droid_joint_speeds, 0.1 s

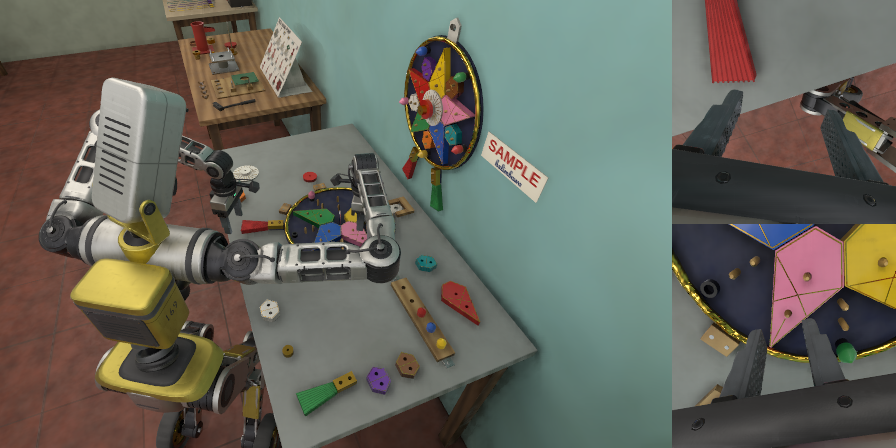R joints 120 84 -110 103 -85 99 -70, 373 -444 98, 0 0 -100, 100 -3 0, 33. L joints 119 3 -104 105 116 -73 3, 312 -60 94, 0 0 -100, -100 3 0, 70. Torso joints 289. Base. Camera -452 -521 900, 70 13 -70, 18 -98 0

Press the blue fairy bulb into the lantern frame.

[0.08, 0.58, 0.16, 0.15, -0.14, 0.27, 0.15, 0.68, 0.00, 0.01, 0.00, 0.00, 0.00, 0.00, -0.01, 0.36, 0.000, 0.000, 0.000, 0.00]
